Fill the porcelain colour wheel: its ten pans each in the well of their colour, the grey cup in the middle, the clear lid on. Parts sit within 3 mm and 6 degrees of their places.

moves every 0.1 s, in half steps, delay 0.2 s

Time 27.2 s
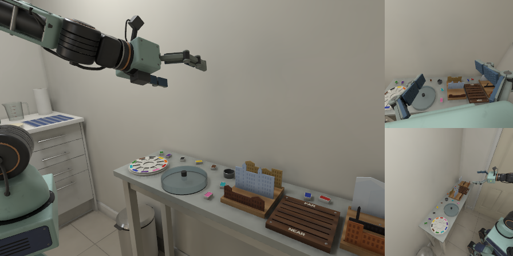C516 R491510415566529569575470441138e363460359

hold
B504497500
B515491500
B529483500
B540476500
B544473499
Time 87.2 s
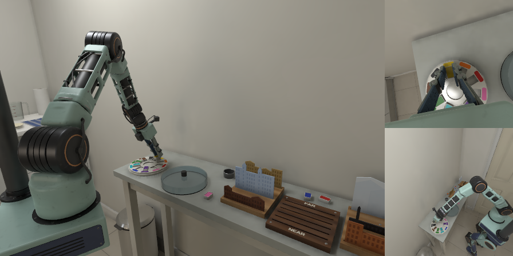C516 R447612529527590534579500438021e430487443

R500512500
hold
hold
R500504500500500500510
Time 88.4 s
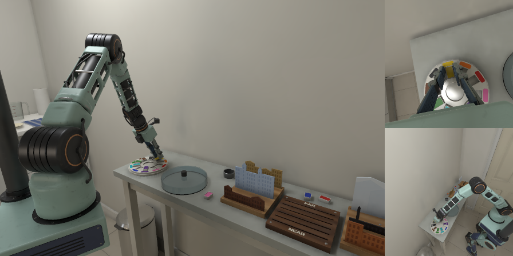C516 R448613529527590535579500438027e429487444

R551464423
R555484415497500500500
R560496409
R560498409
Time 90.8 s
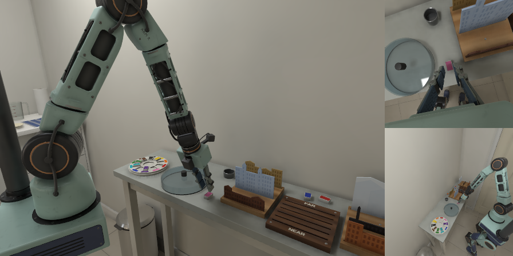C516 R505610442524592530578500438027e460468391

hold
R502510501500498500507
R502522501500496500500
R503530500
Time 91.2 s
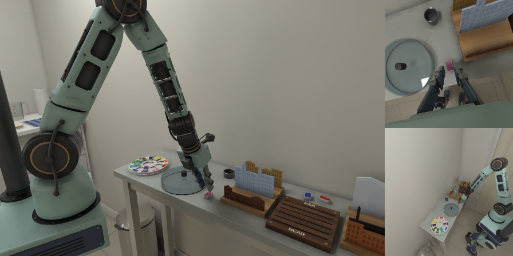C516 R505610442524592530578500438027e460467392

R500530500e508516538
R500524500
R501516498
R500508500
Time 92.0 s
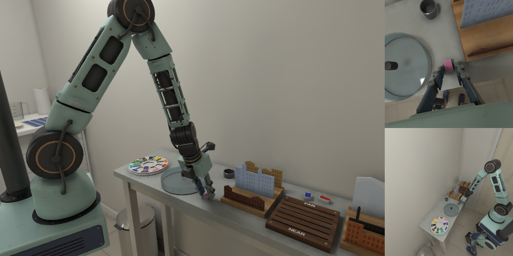C516 R505618442524592531579500439034e463472401

hold
R500500500500500500500
R500500500
hold
R500500500500500500493
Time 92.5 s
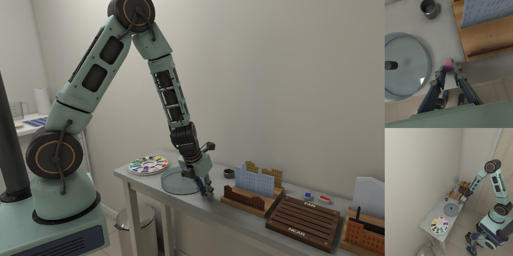C516 R505618442523592531580500440022e463472401

R500496500500500500504
R499478502500498500500
R495458503500496500500
R490446510500492500500
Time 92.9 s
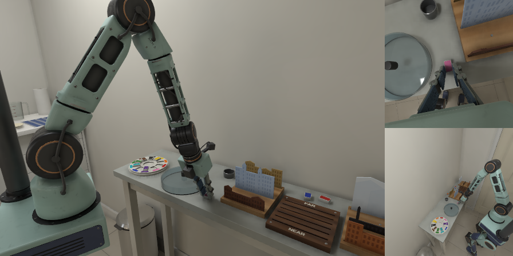C516 R505618443523592531580500439021e463472401

R484446516502486501500
R482446522502482501500
R471450535502476501500
R452458551502468501500
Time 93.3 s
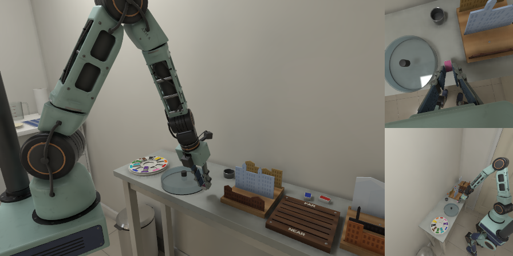C516 R503607444522592532583499445021e462467384

R443470562502464501500
R442482564502464501500e521512499
R440494567502464501500e525516513
R437500567502464501500e532520521
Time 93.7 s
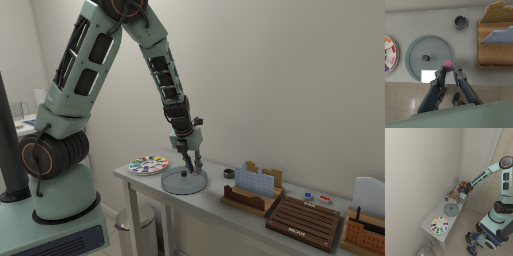C516 R494598454514592536593499464021e464468373

R439502564502464501500e536524525
R441502562500464500500e538528529
R439504564500464500500
R438504565502466501500
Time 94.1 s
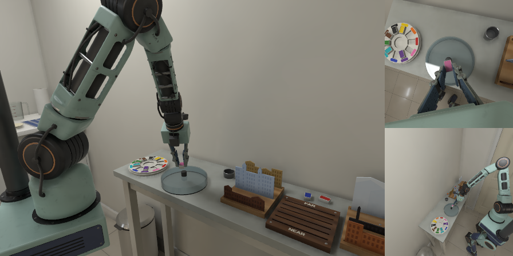C516 R480597468504592538600500491021e471472377

R439504564502466501500
R439504564502464501500
R441504562500464500500
R441508562500466500500
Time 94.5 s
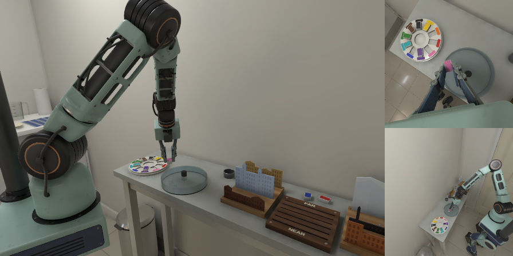C516 R467598482493592538598500518021e479480386

R442518561502466501500
R447530555503468500500
R464542537503474500500
R479550522500482500500
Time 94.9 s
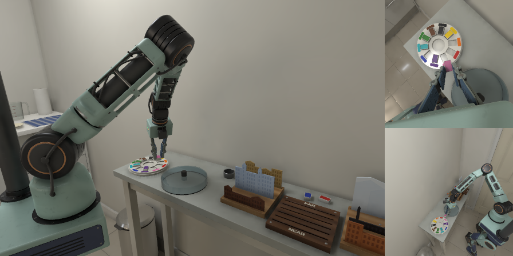C516 R453600496483592534590501543021e486491399

R492542509
R499526502
R501512498
R501506498
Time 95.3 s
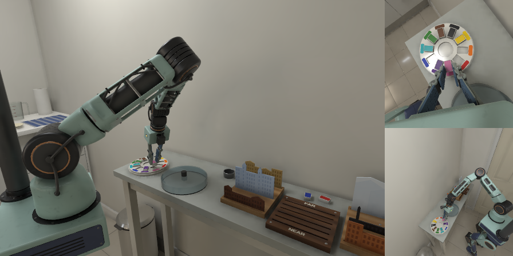C516 R448610502478592531583501556021e489500408

R500502500
hold
hold
hold
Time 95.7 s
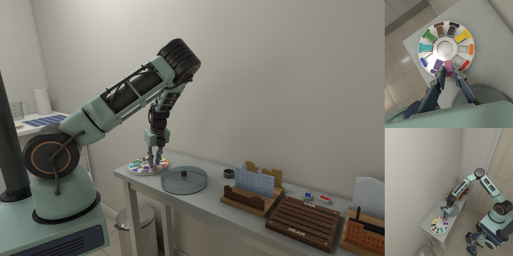C516 R448611502478592532583500555021e489501409

hold
R502500501
R502502501500498500500
R500506500
R500508500
R500510500
R500512500
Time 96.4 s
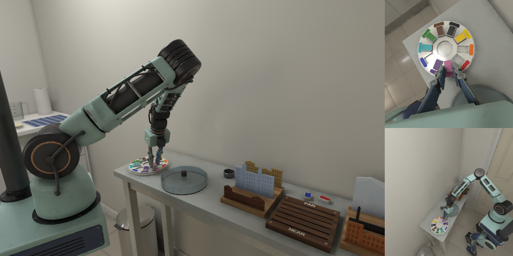C516 R448612502478592532583500556021e489501409

R500512500
R500510500
R500506500
hold
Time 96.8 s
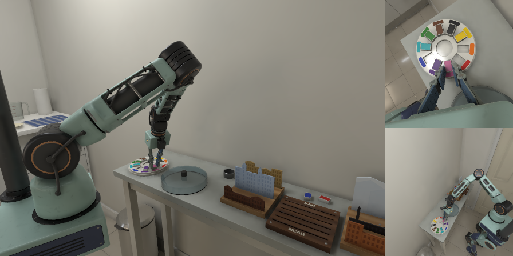C516 R448614502478592532583500556021e489502410

hold
R500502500500500500510
R500502500500500500505
hold
hold
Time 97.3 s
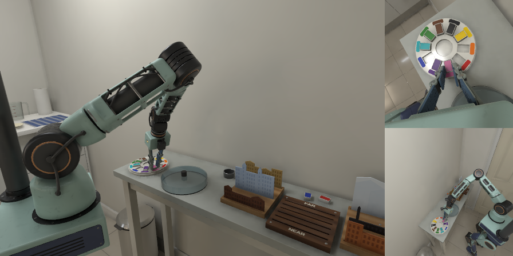C516 R448615502478592532583500556022e489503410

R503486500500502500500
R506464499500504500500
R528452495500512500500
R561452486500522500500
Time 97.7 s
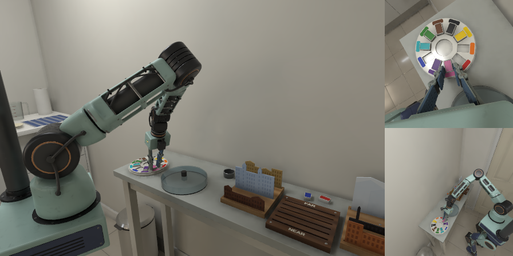C516 R448614502478592532583500556027e489502410

R586460481498528499500
R597470477498532499500
R600478476497534500500e496478458
R603480476497534500500
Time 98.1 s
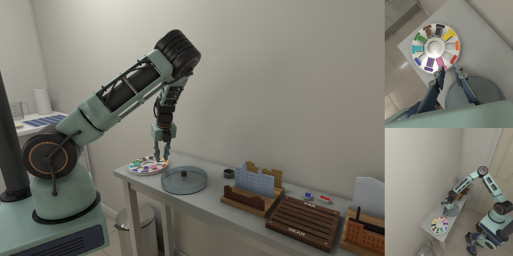C516 R460604499484592534590500543027e489496401

R606478476498534499500
R603478476498532499500
R603478476498532499500
R600480476497534500500
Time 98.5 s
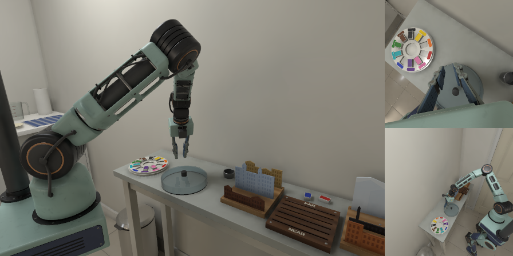C516 R483599494493593536598500518027e488492392

R603480476497534500500
R603480476497534497500
R603478476497534497500
R600478476498532499500
